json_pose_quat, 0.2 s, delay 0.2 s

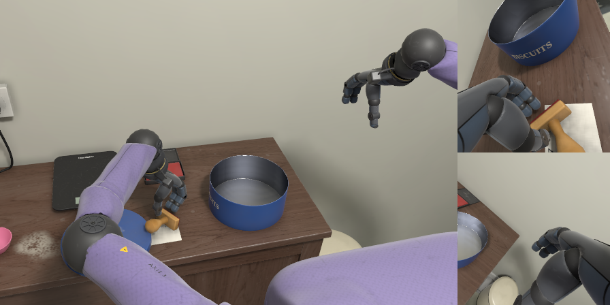R 563 -121 318, 0 0 -100, 100 0 0, 83, tips 17 -11 104, 26 92 107, 7 92 107. L 643 292 37, -17 25 -95, -56 77 30, 31, tips 17 -18 105, 26 -65 106, 7 -65 106. Camera -135 405 784, 76 -26 -59, -27 -96 6
{"right": {"position": [0.563, -0.121, 0.318], "rotation": [0.001, -0.707, -0.707, 0.001], "gripper": 0.083, "thumb": [0.017, -0.011, 0.104], "index": [0.026, 0.092, 0.107], "middle": [0.007, 0.092, 0.107]}, "left": {"position": [0.643, 0.292, 0.037], "rotation": [0.046, 0.303, -0.941, -0.147], "gripper": 0.031, "thumb": [0.017, -0.018, 0.105], "index": [0.026, -0.065, 0.106], "middle": [0.007, -0.065, 0.106]}}

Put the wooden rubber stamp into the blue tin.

{"right": {"rotation": [0.000, -0.707, -0.707, 0.001]}, "left": {"position": [0.642, 0.293, 0.035], "rotation": [0.046, 0.303, -0.940, -0.147], "gripper": 0.028, "thumb": [0.017, -0.020, 0.106], "index": [0.026, -0.059, 0.107], "middle": [0.007, -0.059, 0.107]}}
